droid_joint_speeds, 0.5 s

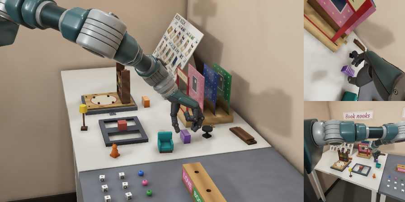R joints 56 83 -90 103 30 -52 76, 455 -477 847, -10 -18 -98, 88 -47 0, 40, tips 15 19 125, 23 74 126, 7 74 125, -10 40 66, -22 40 59. Torso joints 746. Base. Camera -440 -1279 1462, 62 67 -40, 74 -68 1

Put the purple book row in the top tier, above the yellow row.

[-0.07, -0.06, -0.01, -0.06, -0.08, 0.04, 0.08, 0.59, 0.000, 0.000, 0.000, 0.000, 0.000, 0.000, 0.000, 0.000, 0.000, 0.000, 0.000, 0.000, 0.000, 0.000, 0.000, 0.000, 0.000, 0.000, 0.000]
